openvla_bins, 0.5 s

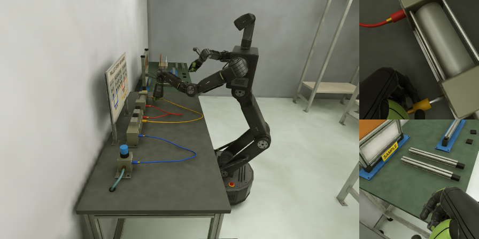R 82 -411 1801, -54 83 10, -23 -25 94, 14, tips 17 27 106, 18 67 108, 7 43 74, -10 40 66, -22 39 59. L -205 -169 1630, -33 41 85, -3 -90 43, 1, tips 18 -35 105, 19 -58 107, 7 -45 63, -10 -43 56, -22 -42 51. Base. Camera 1540, 4 -87 -49

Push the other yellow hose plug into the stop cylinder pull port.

128 128 128 128 128 128 37 128 128 128 128 128 128 128 128 128 128 128 128 128 128 128 117 126 127 128 128 128 0 128 128 128 128 128 128 128 128 128 128 128 128 128 128 128 128 128 128
